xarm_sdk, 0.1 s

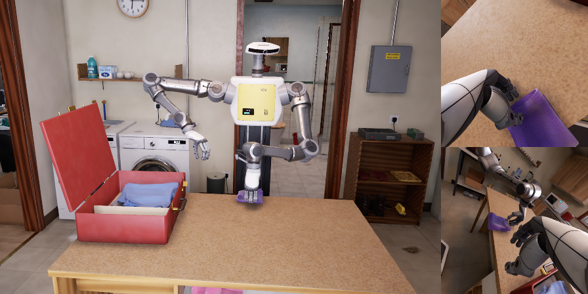R 395 -284 188, 7 12 -99, 57 81 14, 44, tips 14 21 134, 25 81 135, 6 81 135, -11 82 132. L 553 -23 48, -48 3 -88, -88 5 48, 37, tips 14 -25 134, 25 -77 135, 7 -77 135, -12 -78 132. Base. Camera 2147 -31 729, -96 -8 -27, -9 100 1
right.set_servo_cartesian([394.8, -284.2, 188.0, 172.1, -0.3, 144.9])
right.set_gripper_position(359)
right.move_thumb(13.7, 20.7, 134.1)
right.move_index(24.9, 80.6, 135.3)
right.move_middle(6.2, 80.7, 135.4)
right.move_ring(-11.3, 81.6, 131.8)
left.set_servo_cartesian([552.8, -23.4, 48.1, 151.3, 0.3, -93.5])
left.set_gripper_position(300)
left.move_thumb(14.3, -24.6, 133.8)
left.move_index(25.0, -77.4, 134.9)
left.move_middle(6.5, -77.4, 135.1)
left.move_ring(-11.6, -77.8, 131.7)
base.move(0.0, 0.0, 0.0)

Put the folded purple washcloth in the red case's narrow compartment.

right.set_servo_cartesian([394.5, -284.1, 188.0, 172.1, -0.3, 144.9])
right.set_gripper_position(360)
right.move_thumb(13.5, 21.0, 134.1)
right.move_index(25.0, 80.5, 135.3)
right.move_ring(-11.3, 81.7, 131.8)
left.set_servo_cartesian([554.9, -22.8, 66.1, 156.3, 0.1, -93.5])
left.set_gripper_position(339)
left.move_thumb(14.0, -22.9, 133.8)
left.move_index(25.0, -78.9, 134.9)
left.move_middle(6.5, -79.9, 135.1)
left.move_ring(-11.5, -80.2, 131.7)
